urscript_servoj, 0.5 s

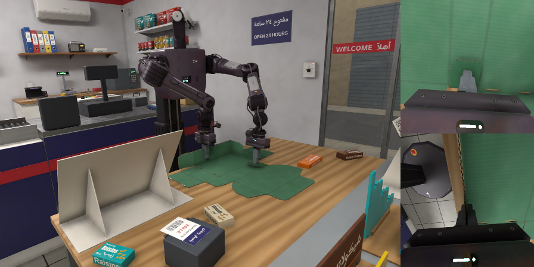R joints 87 30 -120 112 -60 -14 80, 358 -109 40, 0 0 -100, 100 -1 0, 3. L joints 81 5 -117 53 -56 14 54, 569 27 24, 0 -14 -99, -100 1 0, 0. Torso joints 768. Base. Camera 1311 -960 493, -73 63 -25, 66 75 -5
servoj([1.5136, 0.5197, -2.1030, 1.9482, -1.0551, -0.2481, 1.3905]) # right
rq_move(249) # right
servoj([1.4199, 0.0887, -2.0423, 0.9332, -0.9688, 0.2410, 0.9354]) # left
rq_move(255) # left
set_torso([0.768])
set_base([0.000, 0.000, 0.0000])

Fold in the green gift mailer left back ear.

servoj([1.5159, 0.5226, -2.1038, 1.9540, -1.0541, -0.2480, 1.3828]) # right
rq_move(186) # right
servoj([1.5964, 0.2462, -2.0281, 1.2151, -1.0903, 0.2087, 1.0060]) # left
rq_move(162) # left
set_base([0.000, 0.000, 0.0001])
